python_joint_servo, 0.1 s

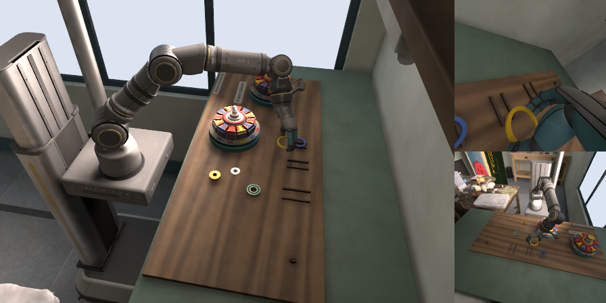R joints -23 38 -6 64 -34 78 94, 582 70 85, 0 0 -100, 37 -93 0, 51, tips 12 7 104, 20 71 105, 5 71 105. Torso joints 446. Base. Camera 545 -699 765, -13 71 -69, 98 18 0
arm.servo_j([-0.400, 0.665, -0.109, 1.111, -0.594, 1.364, 1.636])
arm.gripper.move(0.051)
arm.move_thumb(0.012, 0.007, 0.104)
arm.move_index(0.020, 0.071, 0.105)
arm.move_middle(0.005, 0.071, 0.105)
torso.move(0.446)
base.move(0.000, 0.000, 0.000)

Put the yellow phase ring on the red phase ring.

arm.servo_j([-0.520, 0.417, -0.096, 1.369, -0.612, 1.433, 1.739])
arm.gripper.move(0.036)
arm.move_thumb(0.013, 0.018, 0.103)
arm.move_index(0.020, 0.064, 0.105)
arm.move_middle(0.005, 0.065, 0.104)
